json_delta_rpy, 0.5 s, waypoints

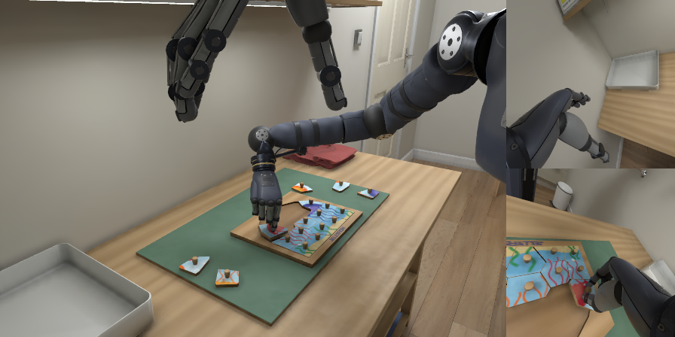R 407 -398 50, 0 0 -100, 2 100 0, 1, tips 15 34 124, 16 58 126, 7 44 67, -10 41 59, -22 41 54. L 507 138 483, 0 0 -100, -100 0 0, 96, tips 15 12 123, 21 -106 124, 4 -106 125, -13 -107 122, -28 -104 102. Base. Camera 549 435 543, -10 -92 -37, -99 12 -1

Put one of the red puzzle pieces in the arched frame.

{"right": {"position": {"x": -1.5, "y": 3.1, "z": -7.2}, "rotation": {"roll": 0.0, "pitch": 0.0, "yaw": 0.3}, "grip": 0.00, "thumb": {"thumb_x": 0.8, "thumb_y": 6.9, "thumb_z": -1.8}, "index": {"index_x": 1.1, "index_y": -6.9, "index_z": -2.0}, "middle": {"middle_x": -0.1, "middle_y": -0.1, "middle_z": -0.2}, "ring": {"ring_x": 0.0, "ring_y": 0.1, "ring_z": -0.1}, "little": {"little_x": 0.4, "little_y": -0.6, "little_z": 0.6}}, "base": {"forward": 0.1, "left": -0.1, "turn_left": 0.0}}
